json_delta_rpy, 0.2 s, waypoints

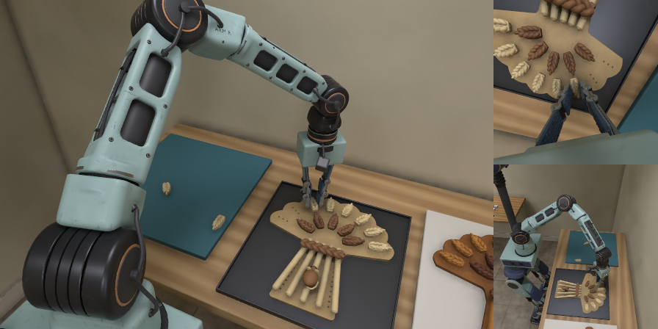R 551 -143 43, 1 1 -100, -56 83 0, 21. Base. Camera -148 -301 674, 72 35 -60, 43 -90 -1

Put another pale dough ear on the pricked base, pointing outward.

{"arm": {"position": {"x": 0.0, "y": 0.0, "z": -6.0}, "rotation": {"roll": 0.0, "pitch": -0.1, "yaw": 0.0}, "grip": 0.17}}
